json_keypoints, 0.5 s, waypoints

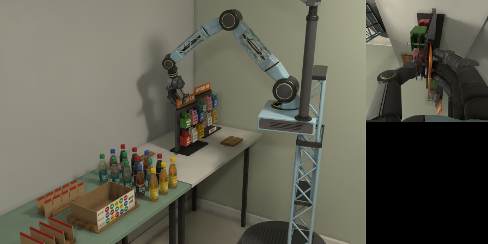R 728 -84 1145, -17 -24 -96, 96 -26 -11, 20, tips 0 -23 176, 30 20 178, 0 20 178, -30 20 178. Base. Camera -190 2467 1901, 32 -90 -31, -94 -33 0
{"arm": {"points": [748.6, -56.1, 1259.8, 709.0, -79.1, 1147.1, 747.0, -89.5, 1142.8], "thumb": [0.0, -23.0, 175.9], "index": [30.3, 20.5, 178.0], "middle": [0.0, 20.0, 177.9], "ring": [-30.3, 20.2, 177.8]}, "base": [0.0, 0.0, 0.000]}

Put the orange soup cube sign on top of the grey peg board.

{"arm": {"points": [746.1, -55.3, 1259.3, 706.3, -78.2, 1146.7, 744.5, -88.7, 1142.4], "thumb": [0.0, -22.8, 175.9], "index": [30.3, 19.8, 178.1], "middle": [0.0, 20.4, 178.1], "ring": [-30.3, 19.6, 177.9]}, "base": [-0.1, 0.0, 0.000]}
